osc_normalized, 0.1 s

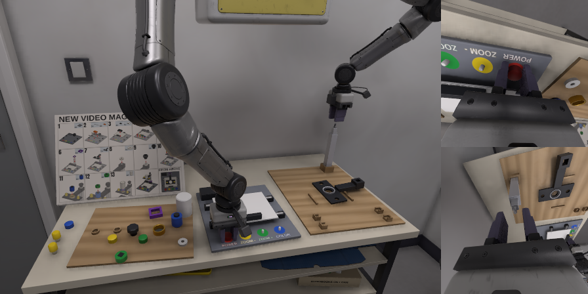R 183 -438 254, 0 0 -100, -100 9 0, 30. L -122 106 28, 0 -1 -100, 3 100 0, 24. Base. Camera -713 288 584, 88 -24 -41, -25 -97 1

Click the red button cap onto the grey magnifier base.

[0.000, 0.000, 0.000, 0.000, 0.000, 0.000, 0.36, 0.000, 0.000, 0.000, 0.000, 0.000, 0.000, 0.23, 0.000, 0.000, 0.000]
